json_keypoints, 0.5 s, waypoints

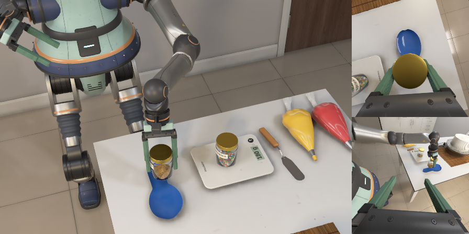R 306 -122 312, 34 76 -55, 92 -40 2, 80. L 641 112 89, 37 -8 -93, -18 -98 1, 65. Camera 1558 -74 1182, -70 18 -69, 28 96 -4
{"right": {"points": [264.9, -213.3, 378.4, 259.9, -102.3, 311.0, 351.7, -142.0, 313.0]}, "left": {"points": [596.9, 121.7, 200.0, 633.5, 70.5, 89.3, 649.2, 154.4, 88.5]}}

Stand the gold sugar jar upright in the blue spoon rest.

{"right": {"points": [264.8, -213.4, 378.5, 259.8, -102.3, 311.1, 351.6, -142.0, 313.1]}, "left": {"points": [618.0, 97.9, 184.4, 654.3, 49.7, 74.0, 670.7, 123.6, 73.0]}}
